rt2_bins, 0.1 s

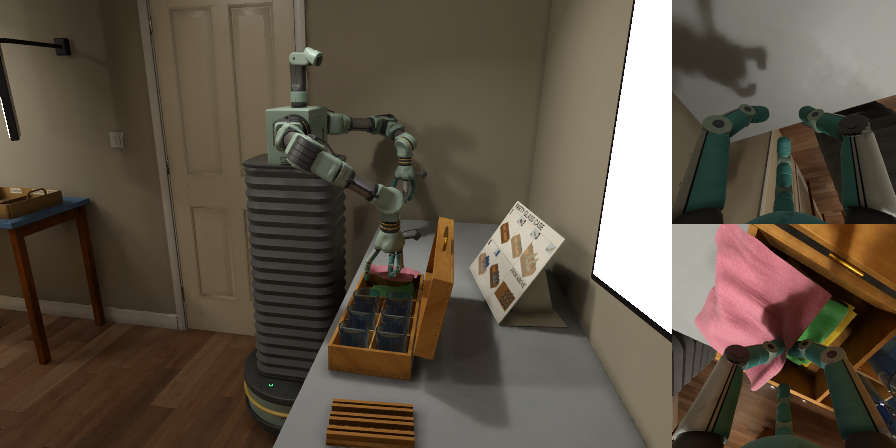R 440 -448 102, 0 13 -99, -8 -99 -13, 44, tips 0 -7 145, 5 8 144, -63 36 147. L 429 209 180, 0 0 -100, 17 -99 0, 40, tips 0 28 147, 24 -14 147, -24 -14 146. Base. Camera 572 -1774 670, -21 93 -29, 98 22 -1

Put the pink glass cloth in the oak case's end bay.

0 128 125 127 131 128 128 203 128 128 128 128 128 128 128 128 128 128 128 128 128 128 128 183 128 128 128 128 128 128 128 128 128 128 128 128
